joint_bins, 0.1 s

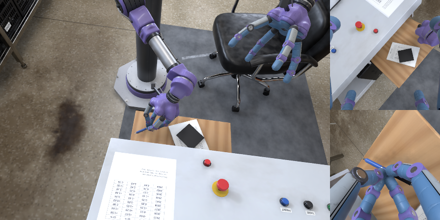R joints 23 -9 54 -12 -97 -10, 607 -300 62, 4 -53 -85, 64 66 -39, 0, tips 0 -8 178, 16 -1 178, 0 11 179, -13 1 179. L joints 39 -7 83 77 -119 103, 727 22 467, 28 -69 -67, -74 -60 30, 195, tips 0 110 179, 110 0 179, 0 -110 179, -110 0 179. Camera 976 -526 999, -38 30 -87, 49 87 8

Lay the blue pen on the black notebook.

124 129 136 131 135 110 0 128 128 128 128 128 128 128 128 128 128 129 128 128 128 128 128 128 128 255 128 128 128 128 128 128 128 128 128 128 128 128
